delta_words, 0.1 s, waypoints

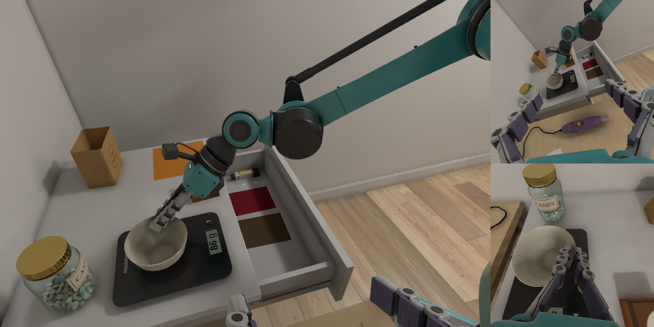R -189 440 379, -69 68 -26, -15 22 96, 6. L 48 231 114, -29 49 83, 96 20 21, 116. Camera 643, -2 62 79, 100 3 0

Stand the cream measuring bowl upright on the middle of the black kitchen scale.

R up 1 tipaway 0 close 6 L right 1 up 1 tipaway 0
